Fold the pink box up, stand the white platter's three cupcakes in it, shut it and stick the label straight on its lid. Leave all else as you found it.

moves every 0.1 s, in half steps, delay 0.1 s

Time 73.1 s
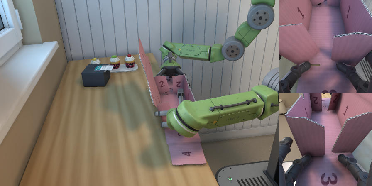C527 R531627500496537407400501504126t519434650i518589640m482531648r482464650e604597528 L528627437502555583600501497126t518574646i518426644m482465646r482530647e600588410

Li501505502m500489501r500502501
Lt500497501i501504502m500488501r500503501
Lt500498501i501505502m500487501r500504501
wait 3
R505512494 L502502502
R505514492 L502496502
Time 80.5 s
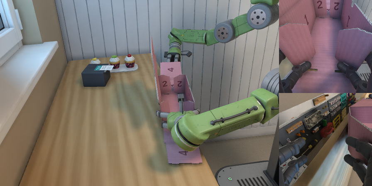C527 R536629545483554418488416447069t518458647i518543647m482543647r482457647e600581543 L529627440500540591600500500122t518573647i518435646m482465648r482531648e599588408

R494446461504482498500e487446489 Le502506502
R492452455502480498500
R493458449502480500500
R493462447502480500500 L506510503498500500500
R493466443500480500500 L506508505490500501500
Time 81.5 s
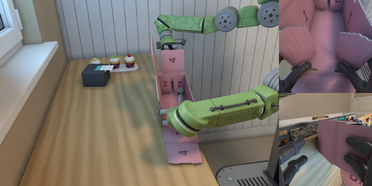C527 R533610518509561421507420440069t518458647i518543647m482543647r482457647e596565534 L529627440500554584600500500123t518573647i518435646m482466646r482531649e601588411

R495496441504492500500e500496480 L505512507484502503500m500490499
R495502447506494501500 L506512505m500489501
R498512458510498503500
R499518468514500503500
R500522474520502504500 Lm500502503
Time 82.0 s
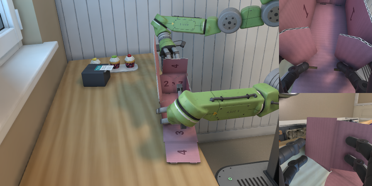C527 R532610505512565425511424436069t518458647i518543647m482543646r482457647e597565528 L529627441500560580600499500123t518573647i518435646m482461645r482530648e603589412

R500522478524502504500 Lm500506503
R502522480530506503500 Lm500507503
R504524478532508503500
R505526470532512503500m500498500 Lm500503501r500501500
R507534467528514503500 Lm500499500
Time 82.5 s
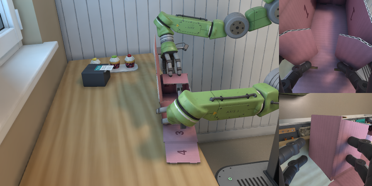C527 R531615499506582443509443418075t518458647i518549646m482549646r482457647e603570523 L529627441500561579600500500122t518573647i518435646m482466648r482530649e603589412

R508536475520510500500i500493501m500493501
R507536485i500489502m500489502 Lm500495497
Ri500485502m500486502 Lm500493497
Ri500482503m500482503 Lm500493497
Ri500479503m500480503 Lm500490498r500503500
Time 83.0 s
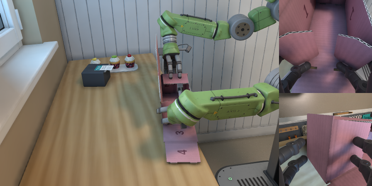C527 R531615497502584446506446416081t518458647i518555645m482554645r482457647e605572522 L529627441500561579600500500121t518572647i518436646m482464645r482529648e602589412

Ri500477502m500478502 Lm500490500
Ri500475502m500476502 Lm500492502
Ri500474501m500475501
Ri500472501m500474501
Ri500471500m500473500
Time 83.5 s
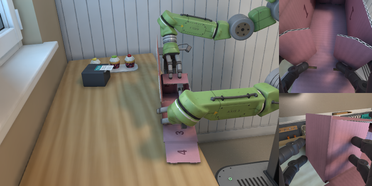C527 R531615496502583445507445417078t518457647i518552646m482551646r482457647e605572522 L529627441500561579600500500121t518572648i518435646m482460645r482528648e603589412

Ri500470499m500472499
Ri500469499m500471499
Ri500468498m500471498
Ri500467498m500470498
Ri500467497m500469497
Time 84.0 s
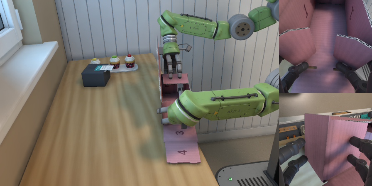C527 R531614496502583444507444417075t518457647i518549647m482548647r482457647e605571522 L529627441500561579600500500121t518572648i518435646m482460646r482528648e603589412

Ri500466497m500469497
Ri500465496m500468497
Ri500465496
Ri500464495m500468496
Ri500464495m500467496
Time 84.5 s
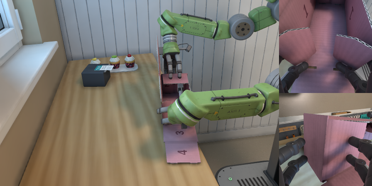C527 R531614496502583444507444417074t518457647i518547646m482546647r482457647e605571522 L529627441500561579600500500121t518572648i518435646m482460646r482528648e603589412

Ri500463495
Rm500467496
Ri500463495
Ri500463494m500467495
Ri500462494m500467495
Rm500466495
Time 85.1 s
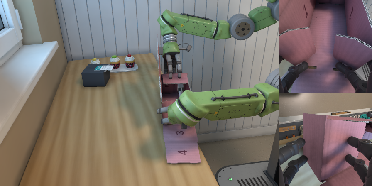C527 R531614495502583444507444417072t518457647i518545646m482544646r482457647e605571522 L529627441500561579600500500121t518572648i518435646m482460646r482528647e603589412

Ri500462494
Ri500462494
hold
hold
Ri500462493m500467494
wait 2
Rm500467494
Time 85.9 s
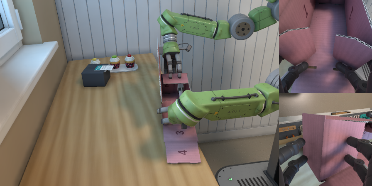C527 R531614495502583444507444417071t518457647i518544646m482543646r482457647e605571522 L529627441500561579600500500121t518572648i518435646m482460646r482528647e603589412

hold
Rm500467495
hold
Ri500463494m500468495
hold
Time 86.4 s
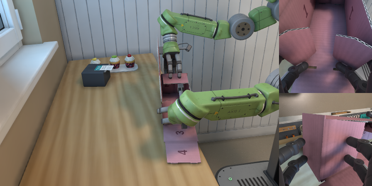C527 R531614495502583444507444417070t518457647i518544646m482542646r482457647e605571522 L529627441500561579600500500121t518572648i518435646m482460646r482528647e603589412

hold
hold
hold
Rm500469496
Ri500464494
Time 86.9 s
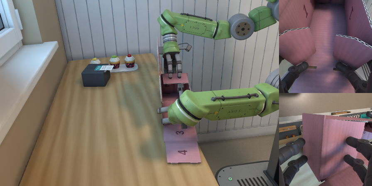C527 R531614495502583444507444417070t518457647i518543646m482542646r482457647e605571522 L529627441500561579600500500121t518572648i518435646m482460646r482528647e603589412

hold
hold
hold
hold
R509540515511498495500
R510532523503496494500i500464495
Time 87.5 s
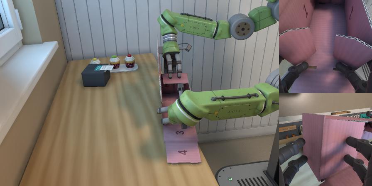C527 R531614495501583444507444417070t518457647i518543646m482542646r482457647e605571522 L529627441500561579600500500121t518572648i518435646m482460646r482528647e603589412

R509522529499494494500m500470496
R509514531499492494500i500466494m500470496
R509508531496492496500m500473496
R509504529494494497500i500473494m500477496
R506506519498496498500i500479495m500483496
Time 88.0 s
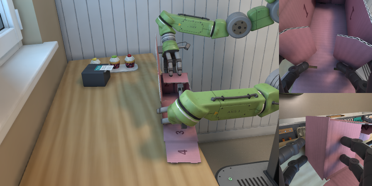C527 R532613500506578437509437423058t518457647i518532647m482532647r482457647e603569524 L529627441499561579600501500121t518572647i518436646m482461646r482529647e603589412

R505510511i500486496m500490497
R503512506504498498500i500491497m500495498 Li500506501m500502501
Ri500495498m500498499 Lm500504502
Ri500499499m500502499 Lm500505503
Ri500501500m500504500 Lm500504503
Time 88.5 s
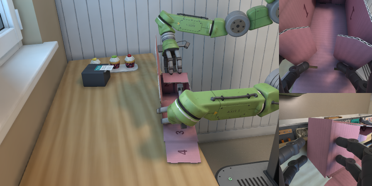C527 R533612502508576435509435425052t518457647i518526645m482527646r482457647e603568524 L529627441500561579600501500120t518573647i518437646m482462646r482530647e603589412

Ri500503500m500506500 Lt500498501i500506501r500501501
Ri500505501m500508500 Lt500509497i500509501m500500501r500501501
Ri500507501m500509500 Lt500514494i500511501m500498499
Ri500507501m500509500 Lt500519489i500514501m500494497
Ri500507501m500507501 Lt500522484i500516502
